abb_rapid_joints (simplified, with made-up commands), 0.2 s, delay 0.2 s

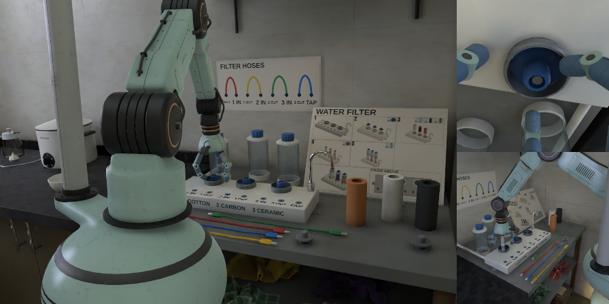R joints -37 48 89 -5 38 -52, 449 337 70, 2 0 -100, -4 100 0, 78, tips 0 -52 145, 30 18 142, -47 27 145. Torso joints 319. Base. Camera -371 -605 495, 66 70 -27, 71 -70 -6
MoveAbsJ [-36.6,48.5,89.5,-4.8,37.9,-52.2], v10, fine, tool0;
g_MoveTo 78.3;
Set_thumb [0.0,-52.3,145.4];
Set_index [30.0,18.4,141.5];
Set_middle [-46.8,26.8,145.1];
Set_torso [318.6];
Set_base [0.0,0.0,0.0];

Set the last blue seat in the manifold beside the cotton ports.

MoveAbsJ [-36.7,45.8,90.3,-5.1,39.8,-52.0], v100, fine, tool0;
g_MoveTo 83.1;
Set_thumb [0.0,-42.0,146.4];
Set_index [57.9,33.2,146.4];
Set_middle [-35.8,20.8,146.1];
Set_base [-0.2,0.1,0.1];
